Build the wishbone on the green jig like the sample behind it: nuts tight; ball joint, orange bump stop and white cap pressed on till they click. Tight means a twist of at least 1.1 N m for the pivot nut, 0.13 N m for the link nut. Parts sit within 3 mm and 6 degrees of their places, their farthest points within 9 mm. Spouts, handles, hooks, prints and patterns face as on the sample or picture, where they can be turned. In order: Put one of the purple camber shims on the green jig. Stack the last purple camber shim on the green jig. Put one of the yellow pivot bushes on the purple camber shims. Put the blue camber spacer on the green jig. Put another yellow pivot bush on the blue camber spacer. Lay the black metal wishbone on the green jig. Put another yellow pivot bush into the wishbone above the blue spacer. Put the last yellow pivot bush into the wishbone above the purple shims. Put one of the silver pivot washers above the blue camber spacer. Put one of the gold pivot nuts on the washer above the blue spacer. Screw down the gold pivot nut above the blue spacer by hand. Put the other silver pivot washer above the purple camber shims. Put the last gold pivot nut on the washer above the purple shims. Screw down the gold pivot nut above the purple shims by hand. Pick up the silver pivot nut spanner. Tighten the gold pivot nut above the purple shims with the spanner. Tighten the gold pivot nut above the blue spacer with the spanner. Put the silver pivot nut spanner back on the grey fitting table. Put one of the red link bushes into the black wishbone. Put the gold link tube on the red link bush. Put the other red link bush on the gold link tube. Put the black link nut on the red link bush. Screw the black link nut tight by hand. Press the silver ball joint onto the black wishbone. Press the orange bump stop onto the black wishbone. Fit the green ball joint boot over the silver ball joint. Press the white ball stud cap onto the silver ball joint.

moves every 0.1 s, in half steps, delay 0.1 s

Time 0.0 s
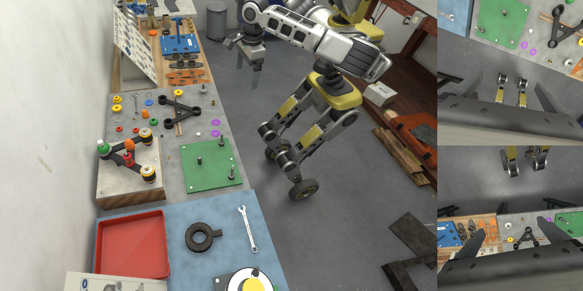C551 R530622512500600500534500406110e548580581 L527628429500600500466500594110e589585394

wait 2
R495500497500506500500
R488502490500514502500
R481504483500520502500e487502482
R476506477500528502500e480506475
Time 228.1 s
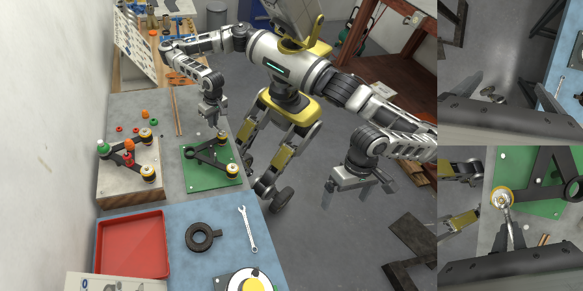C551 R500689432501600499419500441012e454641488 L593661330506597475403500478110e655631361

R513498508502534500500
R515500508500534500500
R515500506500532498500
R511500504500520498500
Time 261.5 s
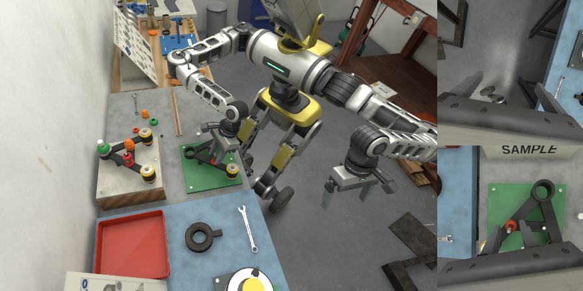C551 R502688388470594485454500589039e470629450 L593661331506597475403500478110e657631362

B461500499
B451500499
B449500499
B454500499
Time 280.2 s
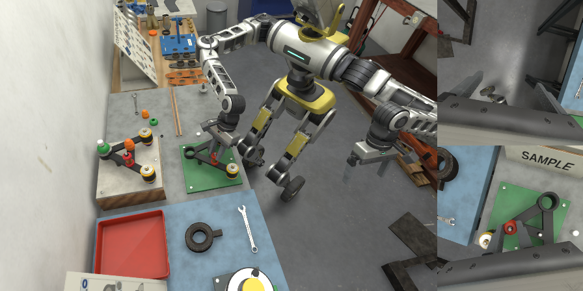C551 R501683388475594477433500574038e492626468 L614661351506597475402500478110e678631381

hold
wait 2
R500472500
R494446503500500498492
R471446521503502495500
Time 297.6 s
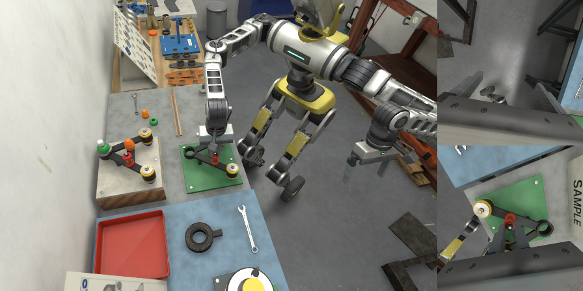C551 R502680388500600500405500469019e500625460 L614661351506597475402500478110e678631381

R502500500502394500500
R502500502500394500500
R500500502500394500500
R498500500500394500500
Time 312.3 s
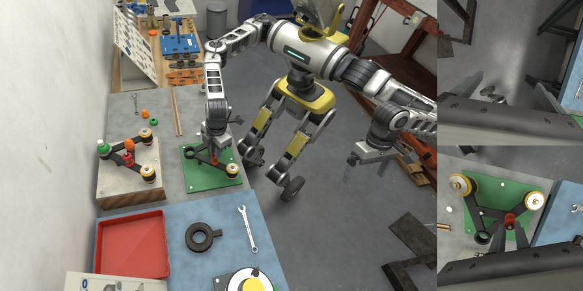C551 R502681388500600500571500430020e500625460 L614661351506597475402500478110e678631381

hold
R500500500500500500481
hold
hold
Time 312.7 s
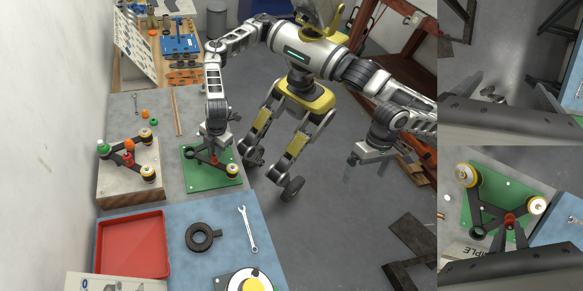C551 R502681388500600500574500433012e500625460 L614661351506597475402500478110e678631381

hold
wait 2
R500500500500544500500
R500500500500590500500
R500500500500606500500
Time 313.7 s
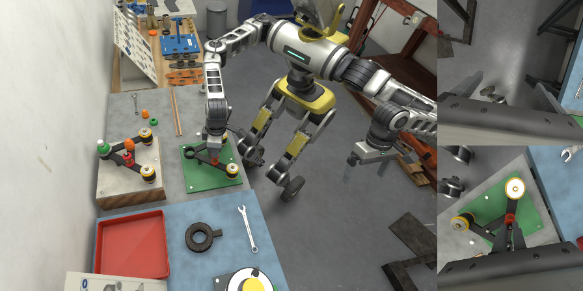C551 R502681388500600500471500404012e500625460 L614661351506597475402500478110e678631381

R500500500502606500500
R500500500500608500500
R500500500500608500500
R500500498500606500500
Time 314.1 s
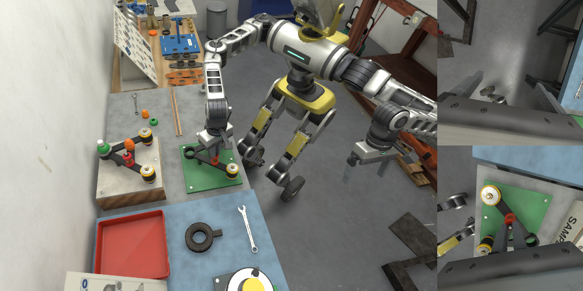C551 R502681388500600500411500455012e500625460 L614661351506597475402500478110e678631381

R500500498500606500500
R500500498500606500500
R500500500500606500500
R500500500500606502500
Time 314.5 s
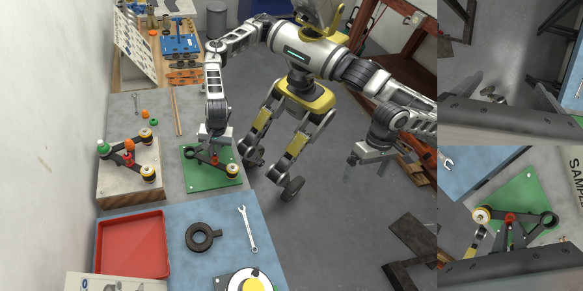C551 R502681388500600500406500533012e501625460 L614661351506597475402500478110e678631381

R500500500500608502500
R500500500500608500500
R500500500500606500500
R500500500500606500500
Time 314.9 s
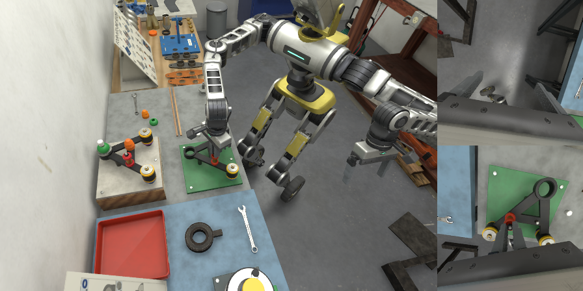C551 R502681388500600500459500591012e500625460 L614661351506597475402500478110e678631381

R500500500500606500500
R500500500500606500500
R500500500500606500500
R500500500500608500500
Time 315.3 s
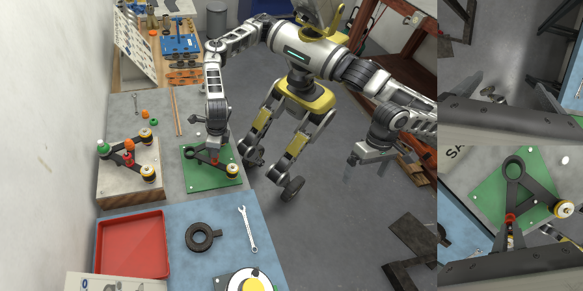C551 R502681388500600500537500593012e500625460 L614661351506597475402500478110e678631381

R500500500500608500500
R500500500500606500500
R500500500500598500510
R500500500500562500507
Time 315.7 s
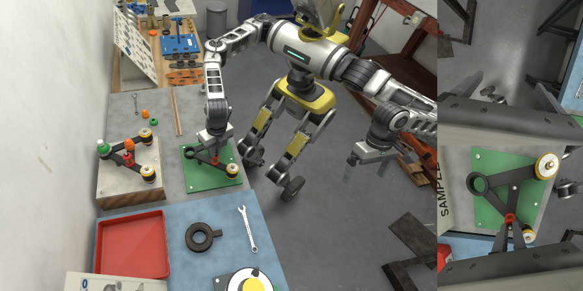C551 R502681388500600500592500540014e500625460 L614661351506597475402500478110e678631381

R500500500500522500500
hold
R500500500502492500500
R500500500502456500500
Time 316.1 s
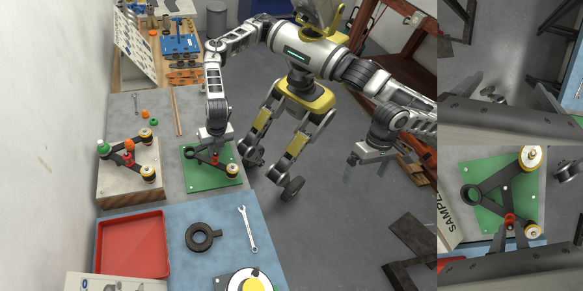C551 R502681388500600500595500533019e500625460 L614661351506597475402500478110e678631381

R500500500500418500500
R500500500500400500500
R500500500500396500500
R500500500500396500500
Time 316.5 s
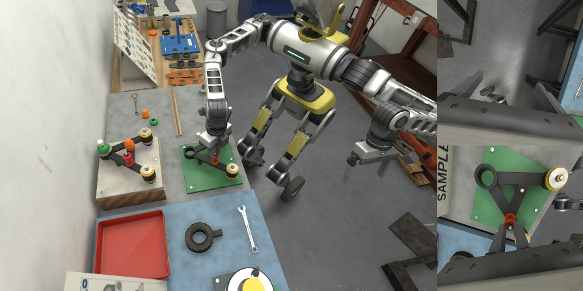C551 R502681388500600500552500585019e501625460 L614661351506597475402500478110e678631381

R500500500500398500500
R500502500500396500500
R500502498500396500500
R500500498500396500500
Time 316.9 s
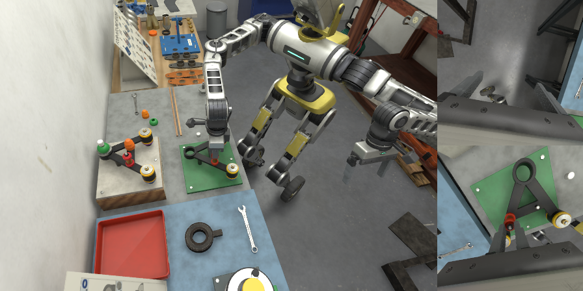C551 R502681388500600500477500597019e501625460 L614661351506597475402500478110e678631381

R500500500500396500500
R500500500500398500500
R500500500500398500500
R502500500500396500500
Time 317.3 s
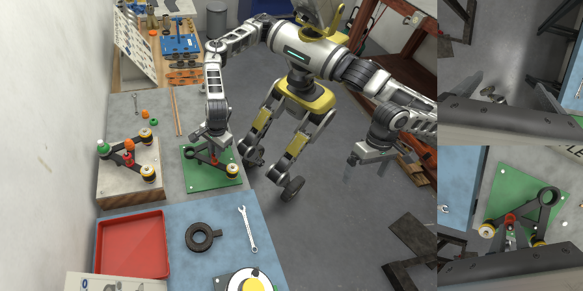C551 R502681388500600500415500553019e501625460 L614661351506597475402500478110e678631381

R500500500500396500500
R500500500500396500500
R500500500500396500500
R500500500500396500500
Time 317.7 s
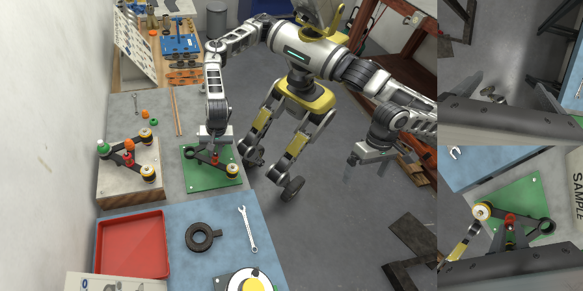C551 R502681388500600500403500477019e500625460 L614661351506597475402500478110e678631381

R500500500500396500500
R500500500500398500500
R500500500502398500500
R500500500502396500500
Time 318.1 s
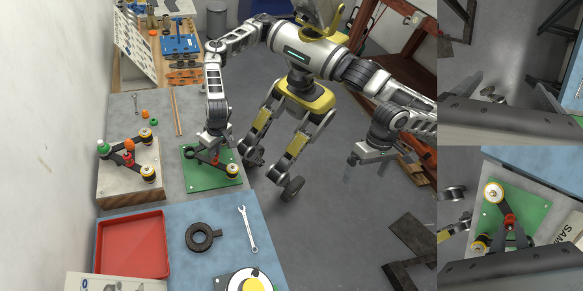C551 R502681388500600500447500415019e501625460 L614661351506597475402500478110e678631381

R502500502500396500500
R500500502500396500500
R498500500500396500500
R500500500500396500500
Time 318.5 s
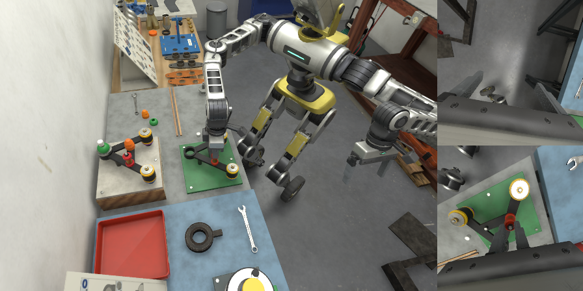C551 R502681388500600500522500403019e500625460 L614661351506597475402500478110e678631381

R500500500500398500500
R500500500500398500500
R500500500500404500500
R500500500500440500500
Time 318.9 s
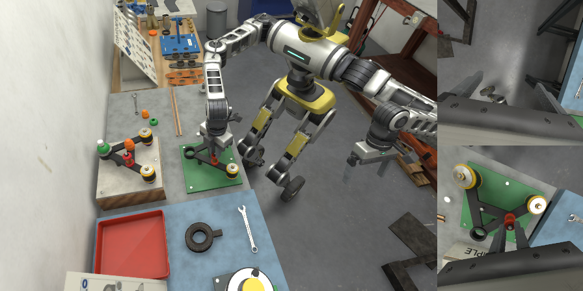C551 R502681388500600500583500444019e500625460 L614661351506597475402500478110e678631381

R500500500500478500500
hold
R500500500500500500481
hold
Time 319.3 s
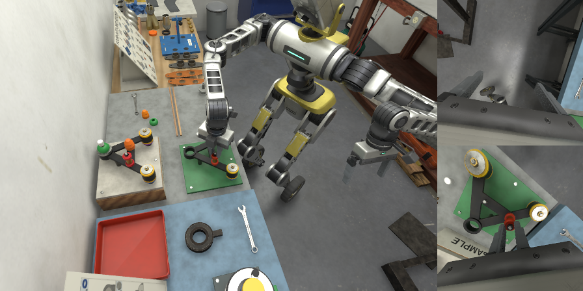C551 R502681388500600500588500453019e500625460 L614661351506597475402500478110e678631381

hold
hold
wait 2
R500500500500544500500
R500500500500588500500
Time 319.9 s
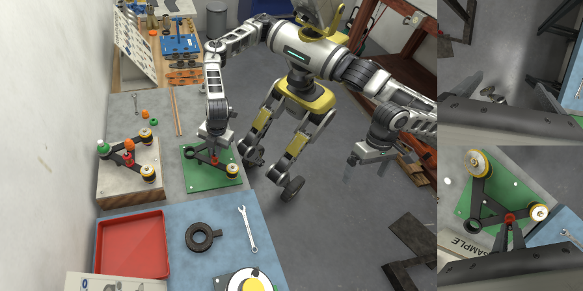C551 R502681388500600500581500442011e500625460 L614661351506597475402500478110e678631381

R500500500500602500500
R500500500500602500500
R500500500500604500500
R500500500500604500500
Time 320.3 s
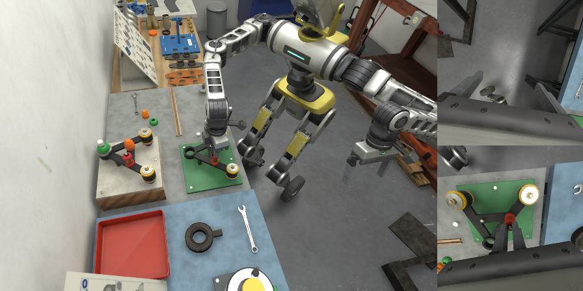C551 R502681388500600500517500401011e500625460 L614661351506597475402500478110e678631381

R500500500500604500500
R500500500500604500500
R500500500500602500500
R500500500500602500500
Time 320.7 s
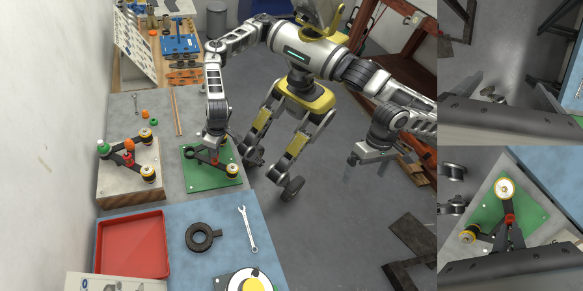C551 R502681388500600500443500418011e500625460 L614661351506597475402500478110e678631381

R500500500500604500500
R500500500500604500500
R500500500500604500500
R500500500500604500500
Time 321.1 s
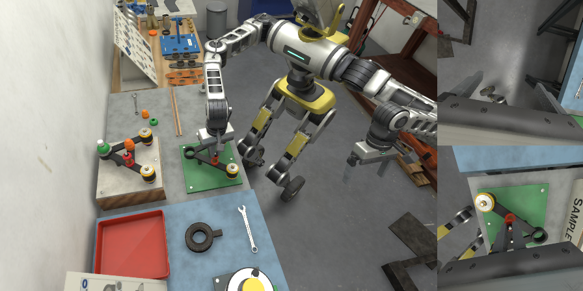C551 R502681388500600500402500482011e500625460 L614661351506597475402500478110e678631381

R500500500500604500500
R500500500500604500500
R500500500500602500500
R500500500500602500500
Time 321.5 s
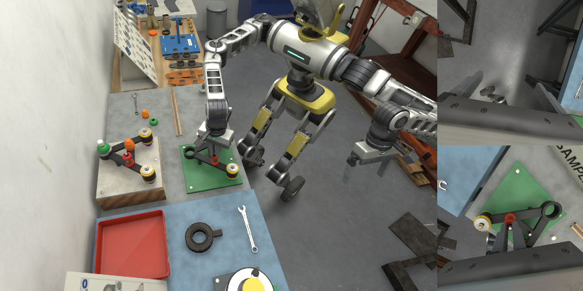C551 R502681388500600500418500557011e500625460 L614661351506597475402500478110e678631381

R500500500500604500500
R500500500500604500500
R500500500500604500500
R500500500500604500500
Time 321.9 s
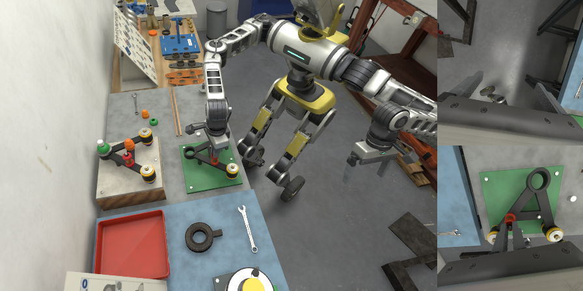C551 R502681388500600500482500598011e500625460 L614661351506597475402500478110e678631381

R500500500500604500500
R500500500500604500500
R500500500500602500500
R500500500500602500500
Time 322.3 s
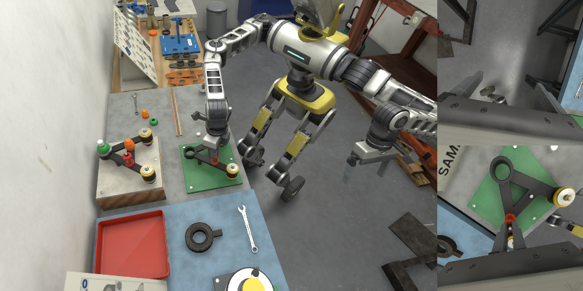C551 R502681388500600500556500583011e500625460 L614661351506597475402500478110e678631381

R500500500500604500500
R500500500500598500510
R500500500500560500508
R500500500500520500500
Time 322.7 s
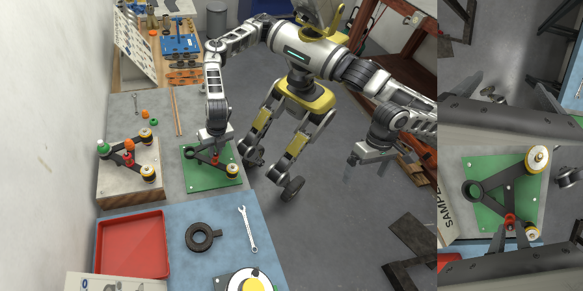C551 R502681388500600500595500532019e500625460 L614661351506597475402500478110e678631381

hold
R500500500500492500500
R500500500500456500500
R500500500502416500500
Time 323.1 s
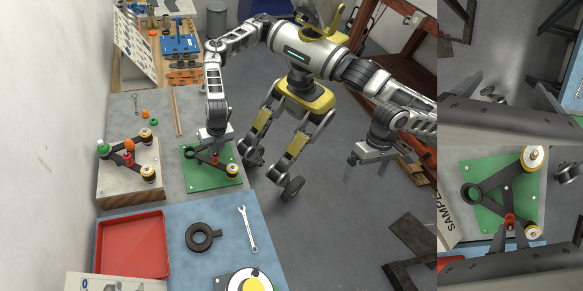C551 R502681388500600500590500544019e500625460 L614661351506597475402500478110e678631381

R500500500502398500500
R500500500500394500500
R500500500500394500500
R500500500500394500500
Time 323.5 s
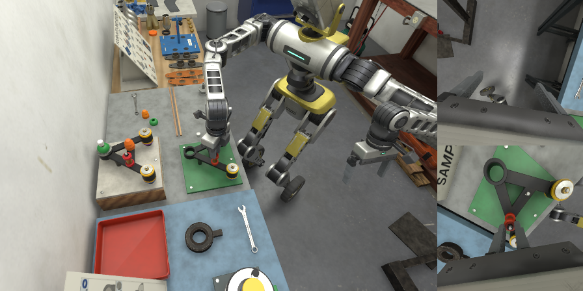C551 R502681388500600500533500594019e500625460 L614661351506597475402500478110e678631381

R500500498500394500500
R500500500500394500500
R500502500500394500500
R500500500500394500500
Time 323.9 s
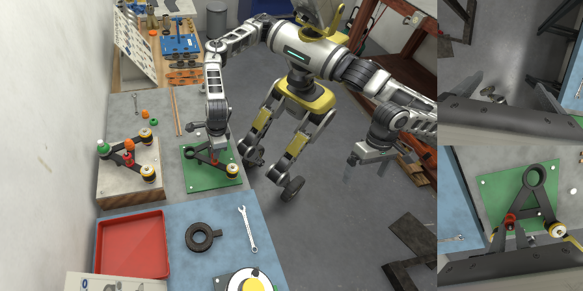C551 R502681388500600500455500589019e500625460 L614661351506597475402500478110e678631381

R500500500500394500500
R502500500500392500500
R500500500500394500500
R500500498500394500500
